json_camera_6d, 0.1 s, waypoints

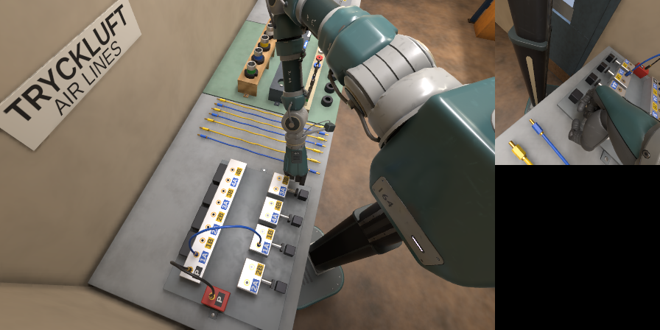R 190 30 844, 20 36 91, -5 93 -36, 7, tips 18 31 106, 18 63 108, 6 43 74, -10 40 66, -21 39 60. Base. Camera 821, 2 -48 -88
{"arm": {"position": [0.190, 0.030, 0.844], "rotation": [0.979, -0.025, -0.205, -0.051, 0.932, -0.358], "gripper": 0.007, "thumb": [0.018, 0.031, 0.106], "index": [0.018, 0.063, 0.108], "middle": [0.006, 0.043, 0.074], "ring": [-0.010, 0.040, 0.066], "little": [-0.021, 0.039, 0.060]}, "base": [0.000, 0.000, 0.000]}

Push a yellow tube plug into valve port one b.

{"arm": {"position": [0.190, 0.029, 0.842], "rotation": [0.980, -0.025, -0.197, -0.048, 0.932, -0.358], "gripper": 0.007, "thumb": [0.018, 0.031, 0.106], "index": [0.018, 0.064, 0.108], "middle": [0.006, 0.043, 0.074], "ring": [-0.010, 0.040, 0.068], "little": [-0.021, 0.039, 0.059]}, "base": [0.000, 0.000, 0.000]}
